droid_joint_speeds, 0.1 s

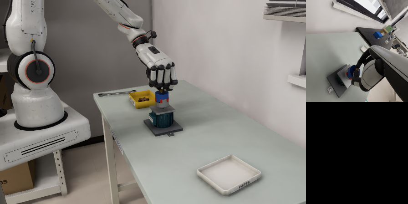R joints -2 5 128 -66 64 99, 494 -118 956, 0 -2 -100, 13 -99 2, 2, tips 25 49 154, 26 82 156, 9 64 89, -14 61 79, -31 59 72. Torso joints 526. Camera -153 -892 1314, 57 73 -37, 78 -62 -4

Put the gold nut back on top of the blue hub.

[0.00, -0.06, -0.01, 0.02, 0.05, -0.07, 1.00, -0.012, -0.037, 0.016, -0.010, 0.040, 0.018, 0.000, 0.000, 0.000, 0.000, 0.000, 0.000, 0.000, 0.000, 0.000, 0.000]
